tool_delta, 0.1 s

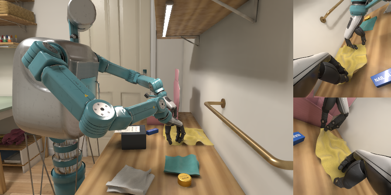R 134 361 791, 5 100 2, 88 -6 48, 27, tips 14 23 125, 21 64 126, 4 66 125. L 128 316 953, 1 100 -1, -78 2 62, 0, tips 15 -37 126, 22 -49 125, 4 -50 126. Base. Camera 378, 0 19 98, 100 0 0

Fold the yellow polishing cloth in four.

R500500504500500500489t501505500i500494500m500495500 L500500500t501485495i499507498m501506497 B500500500
